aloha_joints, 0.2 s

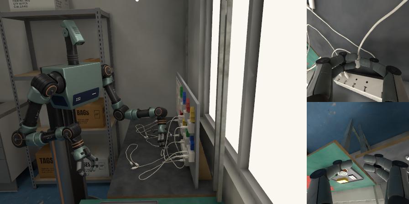R joints -30 13 138 8 -85 -80, 334 -261 93, 38 0 -93, 0 100 0, 22, tips 0 -20 130, 12 19 130, -12 19 131. L joints 13 9 89 33 -86 -87, 548 198 59, 26 -40 -88, 3 91 -41, 4, tips 0 12 130, 12 -8 130, -12 -11 131. Torso joints 762. Base. Camera 1075 -1014 740, -42 86 -27, 90 43 -3
[0.230, 0.153, 1.548, 0.571, -1.499, -1.519, 0.04, 0.000, 0.012, 0.130, 0.012, -0.008, 0.130, -0.012, -0.011, 0.131, -0.529, 0.234, 2.413, 0.144, -1.485, -1.401, 0.17, 0.000, -0.020, 0.130, 0.012, 0.019, 0.130, -0.012, 0.019, 0.131, 0.762, 0.000, 0.000, 0.000]

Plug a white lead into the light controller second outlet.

[0.244, 0.081, 1.476, 0.537, -1.302, -1.274, 0.00, 0.000, -0.008, 0.115, 0.012, 0.007, 0.121, -0.012, 0.009, 0.119, -0.529, 0.236, 2.412, 0.146, -1.484, -1.399, 0.18, 0.000, -0.020, 0.130, 0.012, 0.019, 0.131, -0.012, 0.019, 0.131, 0.762, 0.000, 0.000, 0.000]
